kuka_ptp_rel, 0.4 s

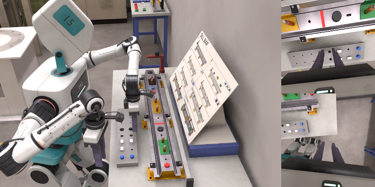R joints 136 73 -104 109 113 -113 39, 352 -372 213, 0 0 -100, 0 -100 0, 31. L joints 110 11 -101 96 -71 82 -84, 401 -10 76, 0 1 -100, 24 -97 -1, 34. Torso joints 297. Base. Camera 648 -1070 982, -16 82 -55, 98 18 -3

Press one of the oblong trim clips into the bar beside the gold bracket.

R: PTP_REL {A1 -0.11, A2 0.06, A3 -0.07, A4 0.18, A5 -0.09, A6 0.17, A7 0.06}
L: PTP_REL {A1 -2.98, A2 -9.31, A3 -1.06, A4 -6.70, A5 -1.54, A6 -2.19, A7 2.50}
SET_torso({t1 1.4})
